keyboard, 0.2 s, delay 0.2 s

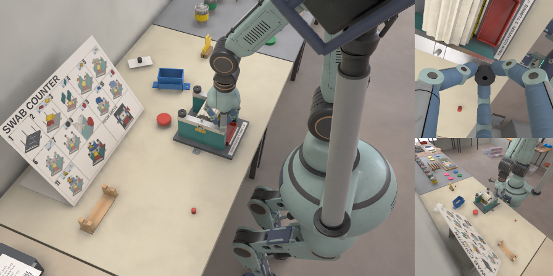R 61 886 796, 0 100 0, 88 0 -48, 20, tips 0 -17 146, 16 9 146, -15 9 146. Base. Camera 1013, 2 77 64, 100 -2 0

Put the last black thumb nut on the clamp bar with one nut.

> f4 x14
